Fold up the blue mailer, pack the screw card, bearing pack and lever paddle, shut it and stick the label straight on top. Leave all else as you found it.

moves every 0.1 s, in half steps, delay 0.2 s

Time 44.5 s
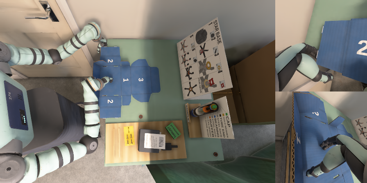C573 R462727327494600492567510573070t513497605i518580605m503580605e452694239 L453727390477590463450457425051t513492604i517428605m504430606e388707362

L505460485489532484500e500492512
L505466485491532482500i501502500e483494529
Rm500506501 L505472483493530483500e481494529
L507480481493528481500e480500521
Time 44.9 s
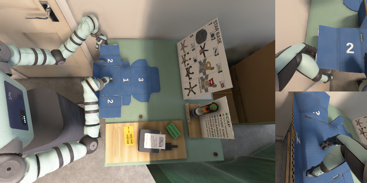C573 R462727327494600492567510573070t513497605i518580605m504580605e452694239 L454717387476588459433455441050t513492604i517429605m504430606e393705362

L510486479494526477500e479504513
L512490478494526477500e481506507
L512490478494526477500
L510490477496526475500
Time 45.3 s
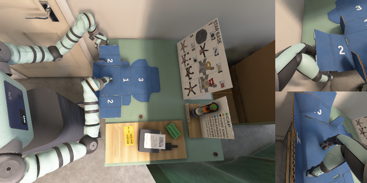C573 R462727327494600492567510573070t513497605i518580605m503581605e452694239 L456712383482590459416464460050t513492604i518430605m504430606e388705367

Rm501506502 L509492473499526473500i500499499
Ri500501500 L509494469501524474500
L510496467503524474500i500499500
L508498467504524476500t500498500
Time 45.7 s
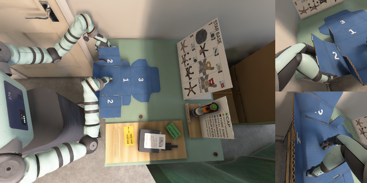C573 R462727327494599492567510573070t513497605i518580605m503581605e452694239 L458710378491591460404481479050t513493604i518431605m504430606e386707364

Rm501506503 L506500465506526479500t501497500
L506498465509530483500i500499500e502510476
L503496470512528490500
L501484506512508500500
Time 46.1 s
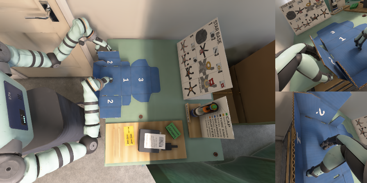C573 R462727326494599492567510573071t513497605i518581605m503581605e452694239 L460710370501593464400500498050t512492604i518430605m504430606e385710358

L500470545512488510500
L499458553516482513500
Ri500499500 L498450546520482512500i501500500e519468544
Rm501507501 L500444535525486510500e522466538
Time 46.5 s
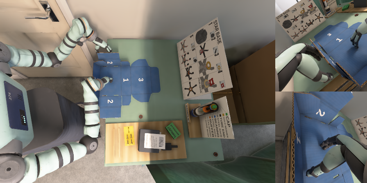C573 R462727326494600492567510573071t513497605i518581605m504580606e452694239 L460706373499597475400499503050t513492604i517429605m504430606e387707364

L502444523525490508500e520466538
L502464511515494505500
L502488502506498501500
R498518498 L500498502
